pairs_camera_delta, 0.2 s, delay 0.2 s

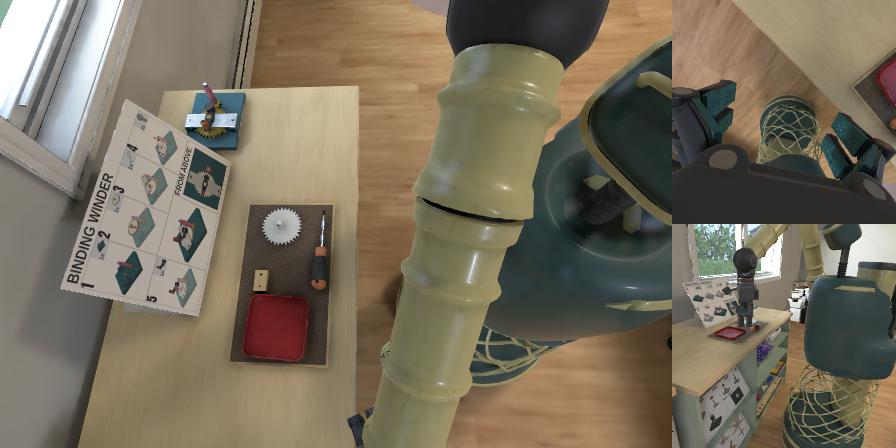R 75 377 628, 8 37 93, -40 -84 37, 112. Base. Camera 1668, -8 -37 -93

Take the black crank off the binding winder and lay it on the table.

position x=+1 y=+0 z=+0 rotation rx=+0.0 ry=-0.1 rz=+0.0 | base forward=+0 left=+0 turn_left=-11.4
